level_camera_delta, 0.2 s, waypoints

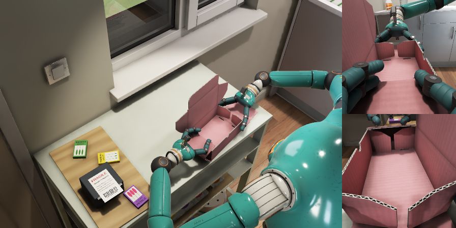R 271 1193 1041, -67 37 -64, -69 0 72, 126, tips 0 -80 143, 12 79 144, -12 77 145. L 149 1147 897, 68 18 71, 70 11 -70, 43, tips 0 29 146, 12 -27 147, -12 -34 147. Base. Camera 1242, 2 75 66, 100 -2 0

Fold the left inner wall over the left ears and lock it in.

R500500500500500500499t500502501i500496502m500498501 L502509498500498500499t500500500i500500500m500503500 B500500500
